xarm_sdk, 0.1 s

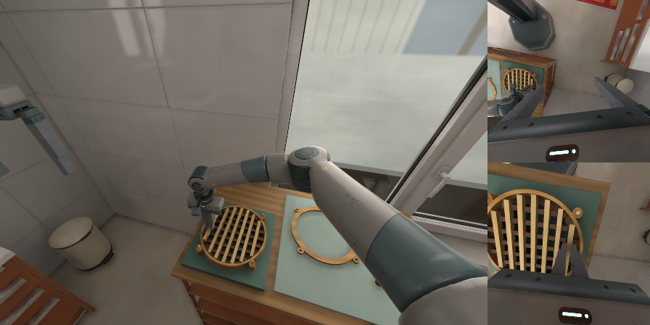R 597 106 84, 0 0 -100, 33 94 0, 11. L 475 426 499, 0 0 -100, 0 100 0, 128. Base. Camera 143 -3 738, 80 -6 -59, -7 -100 0
right.set_servo_cartesian([597.0, 105.9, 83.5, 179.9, -0.2, 160.7])
right.set_gripper_position(73)
left.set_servo_cartesian([474.6, 426.2, 499.1, -180.0, -0.1, -180.0])
left.set_gripper_position(850)
base.move(0.0, 0.0, 0.0)

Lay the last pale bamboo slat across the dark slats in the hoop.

right.set_servo_cartesian([596.9, 103.9, 83.4, 180.0, -0.2, 160.7])
right.set_gripper_position(0)
left.set_servo_cartesian([474.5, 426.2, 499.1, -180.0, -0.1, -180.0])
base.move(-0.2, -0.2, 0.0)
